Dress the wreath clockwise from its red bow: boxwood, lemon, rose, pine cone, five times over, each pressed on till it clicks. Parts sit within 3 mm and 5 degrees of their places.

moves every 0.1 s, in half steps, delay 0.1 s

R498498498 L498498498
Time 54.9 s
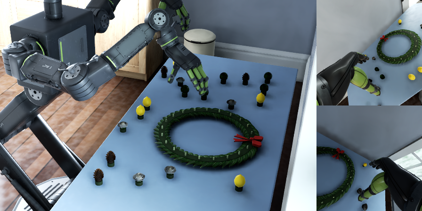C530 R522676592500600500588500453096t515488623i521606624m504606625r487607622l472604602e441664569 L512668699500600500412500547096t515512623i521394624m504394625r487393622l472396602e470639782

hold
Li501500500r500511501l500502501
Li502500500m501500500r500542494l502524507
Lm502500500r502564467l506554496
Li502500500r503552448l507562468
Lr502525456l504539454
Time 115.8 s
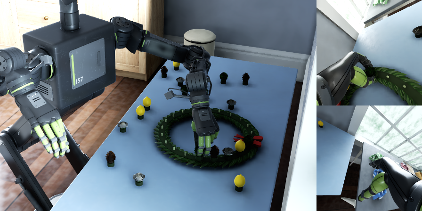C530 R430676511500600500578500438096t515488623i521606624m504606625r487607622l472604602e348669536 L536735586500600500472500596027t515475624i523433625m506432625r490457556l478458551e537698685

L501528502i498516495
L503528503
L503528503
hold
hold
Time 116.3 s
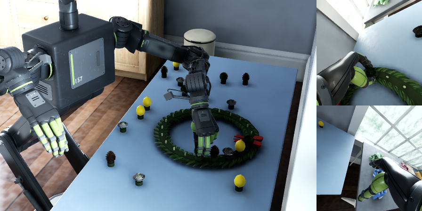C530 R429676511500600500578500438096t515488623i521606624m504606625r487607622l472604602e348669536 L536736586501600498472502596027t515475624i523434625m506433624r490457556l478458551e537698685

L503512503t502483496i499508498m500507498
L503498503t500499500i500501500m500501500
L501496504t500502500i500498500m500498500
L501496504t500504500i500496500m500496500
L501490504t500505500i500493500m500493500r500501502l500501501
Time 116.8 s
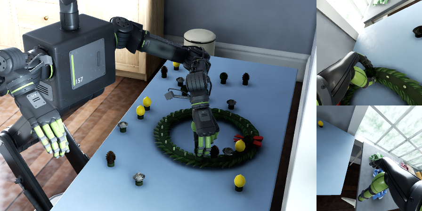C530 R430676510500600500578500438096t515488623i521606624m504606625r487607622l472604602e348669536 L536735586500600500472500596031t515478625i524432625m506431624r490457556l478458551e537698685

L499480503t499505500i500493500r500504504l501503503
L499464503t500502500i500496500m500497501r500501505l500501504
L500450500r500501503l500501503
L510440488500494500500r500500506l500499504
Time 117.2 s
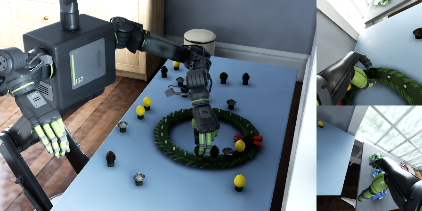C530 R430676511500600500578500438096t515488623i521606624m504606625r487607622l472604602e348669536 L536731586500600500472500596042t515482625i523425625m506425625r490459559l478461554e538696684

L526438473500488500500l501501504
L546454451500484500500r500501505l501501504
L562472431500484500500r500500502
L569488421500484500500
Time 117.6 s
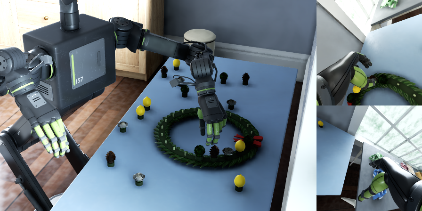C530 R430676511500600500578500438096t515488623i521606624m504606625r487607622l472604602e348669536 L542720580500600500465500594042t515482624i523425625m506425625r490460565l479461558e539691676

L569500421500484500500
L564510430499486498500
L556518439497486499500e476482430
L544526452497486499500
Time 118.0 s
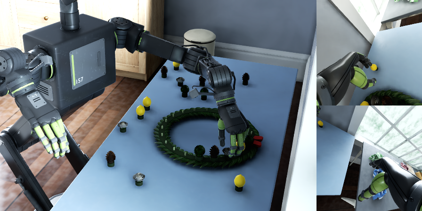C530 R430676510500600500578500438096t515488623i521606624m504606625r487607622l472604602e348669536 L557719563499600501454499589042t515482624i523425625m506425625r490460566l479461559e535687657

L533530467499486498500
L519530482499488498500
L509522495
L503510501
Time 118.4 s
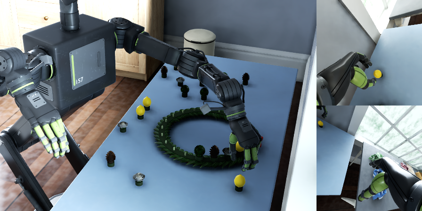C530 R430676510500600500578500438096t515488623i521606624m504606625r487607622l472604602e348669536 L564726554499600501446499584042t515482624i523425625m506425625r490460566l479461559e530685647

L499502504499498498500
hold
hold
L500516500
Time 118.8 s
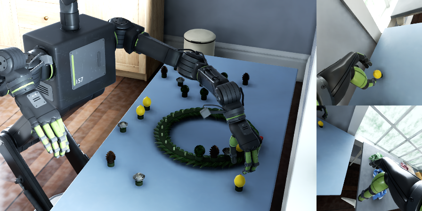C530 R430676511500600500578500438096t515488623i521606624m504606625r487607622l472604602e348669536 L565727554500600500444500583042t515482624i523425625m506425625r490460566l479461559e530686647

L502532499t500499500
L502542499t500492499i500503500m500503499r500500499
L501544502t500495500i500504500m500505500r500500501
L499536503t500495500i500505500r500500501
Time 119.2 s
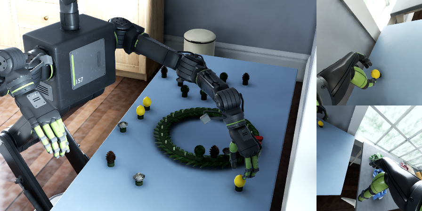C530 R430676510500600500578500438096t515488623i521606624m504606625r487607622l472604602e348669536 L565734554500600501444500583040t515480624i523425625m506426625r490460566l479461559e529689647

L499520503t500497500i500504500m500504500
L499508503t500497500i500504500m500505500
Lt500496500i500504500m500505500
Li500504500m500505500
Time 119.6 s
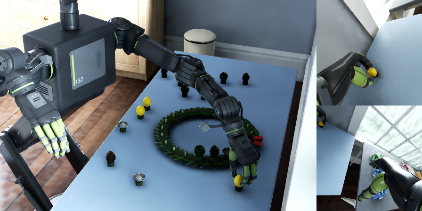C530 R430676511500600500578500438096t515488623i521606624m504606625r487607622l472604602e348669536 L565739554501600500444500583028t515475624i523431625m506431625r490460567l479461559e528692647

Lt500501500i500504500m500499500
Li500505500
Lt500497499i500501500m500502499r500500499
Lt501485497i499504499m500507498r500500498l500499499
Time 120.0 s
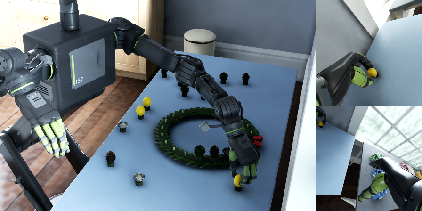C530 R430676511500600500578500438096t515488623i521606624m504606625r487607622l472604602e348669536 L565739554501600500444500583027t515476625i524435626m506432625r490460567l479461559e528692647

L501496502t502480495i499505498m500510497r500500497l501500497
L501486502t501484496m500507498r500500497
L499474503t501483495i499508497m499509496r500500497l501499497
L499464503t501481494i499510497m499511496r500500497l501500497
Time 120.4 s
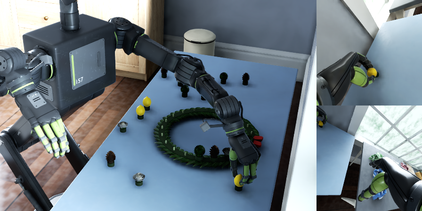C530 R430676510500600500578500438096t515488623i521606624m504606625r487607622l472604602e348669536 L565738554500600501444500583023t515473624i524435625m507433625r490460564l479461557e528692646

L499462504t502480494r500500497
L499474503m500512496r500500497l500500498
Lr500500497l500500498
hold
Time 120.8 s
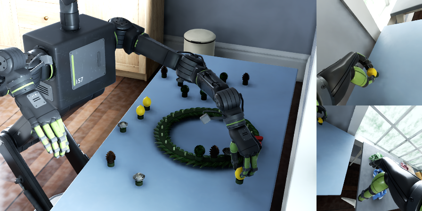C530 R430676511500600500578500438096t515488623i521606624m504606625r487607622l472604602e348669536 L565732554501600500444500583023t515472624i524436625m506433625r490460560l479461554e529689647

Lr500499498l500499498
hold
hold
L496474506498508501500t502478493i498510497m499512495r499499499l500499499
L491450512498518501500m499513495
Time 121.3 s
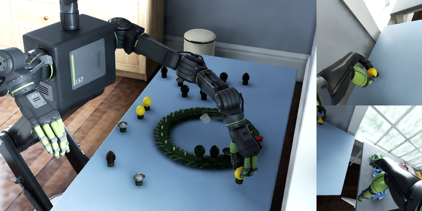C530 R430676510500600500578500438096t515488623i521606624m504606625r487607622l472604602e348669536 L565732554500600500445500584023t515472624i524436625m506434626r491459558l479459552e529689647

L481432524500524500500t502477493
L462430537500526500500r500499499l500499500e526478542
L438442559500526500500t503476492i499511497m500513494
L416462580500526500500t503473490i498512496m500515493r500499499
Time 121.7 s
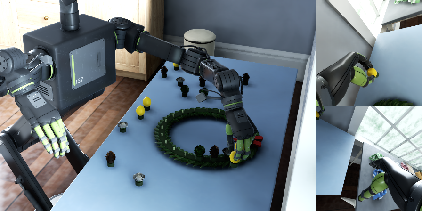C530 R430676510500600500578500438096t515488623i521606624m504606625r487607622l472604602e348669536 L559718559501600500461501592022t515472624i523436625m506434626r490458556l478458551e533685653

L407480589500528500500r500499499
L406494592503528501500i498512496
L410504586503526501500e510516575
L419510574501526502500e507508566
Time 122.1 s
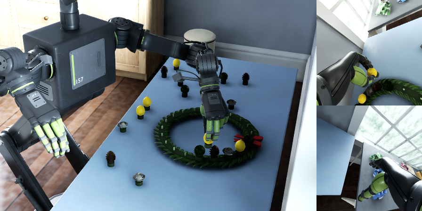C530 R430676511500600500578500438096t515488623i521606624m504606625r487607622l472604602e348669536 L538714578501600499480501598022t515472624i524436625m506434625r490457556l478458551e538688672

L435516560501526502500e502510552
L451522548503524503500
L470522530501518504500
L484520514501512502500
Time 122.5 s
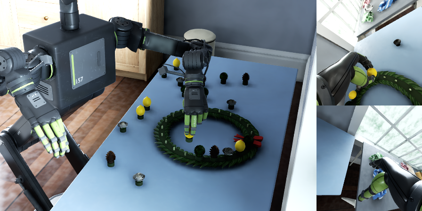C530 R430676511500600500578500438096t515488623i521606624m504606625r487607622l472604602e348669536 L525718589501600500499500600022t515472624i524436625m506434626r490457556l478458551e539691684

L494512507
hold
hold
hold
L501516502
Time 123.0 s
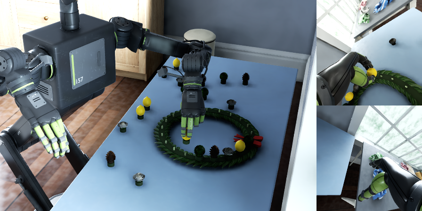C530 R430676510500600500578500438096t515488623i521606624m504606625r487607622l472604602e348669536 L524720590500600500502500600022t515472624i524436625m506434626r490457556l478458551e539693686

L501534502
L501540502
L501536502
L501528502
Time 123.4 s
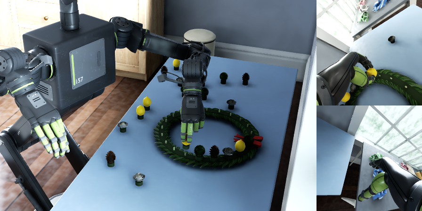C530 R430676510500600500578500438096t515488623i521606624m504606625r487607622l472604602e348669536 L524726590500600500502500600022t515472624i524436625m506434626r490457556l478458551e538695686

L499520503
L501516502
L501514502
hold
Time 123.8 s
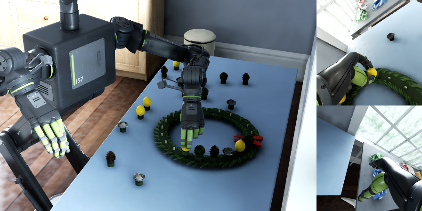C530 R430676510500600500578500438096t515488623i521606624m504606625r487607622l472604602e348669536 L524732590500600500502500600021t516471624i524436625m506434625r490457556l478458551e537698687

L499500504
hold
hold
L501510502t502472490i498514496m500516493
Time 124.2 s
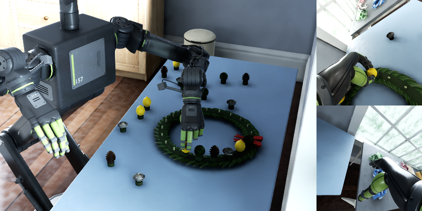C530 R430676511500600500578500438096t515488623i521606624m504606625r487607622l472604602e348669536 L524733590500600500502500600021t516471624i524436625m506434625r490457556l478458551e537698688

L501518502t502471489i498514495m500517492
L501522502500500500500t502470488
L501528504
L501530504t503467487m499514495
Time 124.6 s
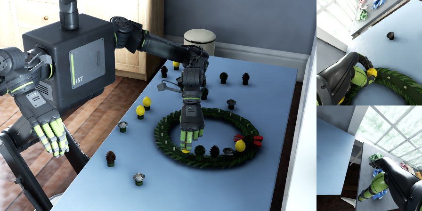C530 R430676511500600500578500438096t515488623i521606624m504606625r487607622l472604602e348668536 L524733590501600499502501600021t516473624i524438624m507435624r490457556l478458551e537699688

L501534504
hold
hold
hold
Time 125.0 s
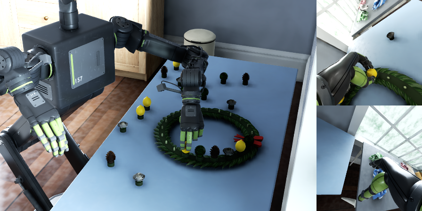C530 R429676511500600500578500438096t515488623i521606624m504606625r487607622l472604602e348668536 L524734590501600498502502600022t515474624i524439624m506436623r490457556l478458551e536700688

L503514503t501482495i499506498m500507498
L501498504t500499500i500500501m500501500
L501496502t500503500i500498500m500498500
L501496502t500505500i500496500m500496500
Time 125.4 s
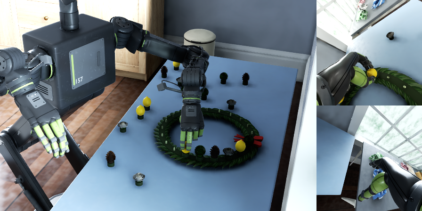C530 R430676510500600500578500438096t515488623i521606624m504606625r487607622l472604602e348669536 L524733590500600500502500600023t515475625i524438625m506435624r490457556l478458551e537699688

L501488504t500509500i500490500m500489501r500501502l500501501
L501478504t500507500i500488501m500491501r500503503l501502505
L499462503t500504500i500492501m500495501r500502506l500501503
L494450500500502500500t500499500r500501504l501502506
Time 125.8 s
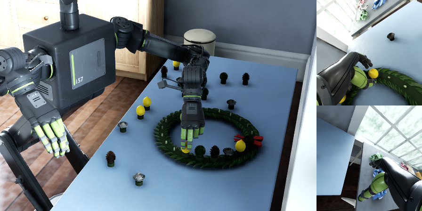C530 R430676511500600500578500438096t515488623i521606624m504606625r487607622l472604602e348669536 L524730590500600500502500600042t515483625i524427625m506426625r490459558l478460554e537698687

L476446486500506500500
L453448466500512500500i499499500m500499500r500500502
L430464449500516500500r500500502l500500502
L415484437500516500500r500500502
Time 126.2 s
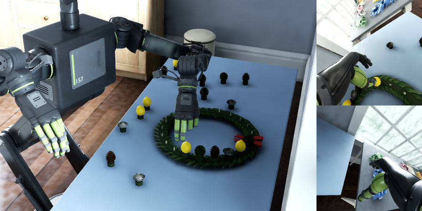C530 R430676511500600500578500438096t515488623i521606624m504606625r487607622l472604602e348669536 L517719585500600500509500600041t515482625i524425625m506425625r490460562l479461558e538694680

L410496433500514500500r500500502e481496407
L410502435500514500500r500500502e476496411
L417510441498516501500r500500502e471502421
L427516446498516501500
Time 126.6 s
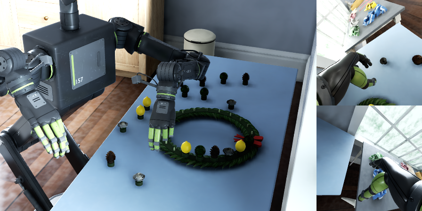C530 R430676510500600500578500438096t515488623i521606624m504606625r487607622l472604602e348669536 L497719569500600501520499598042t515481625i523425625m506425625r490460565l478461559e534693661

L444524459498514501500
L460530472498512501500
L477528485500510500500
L490520495
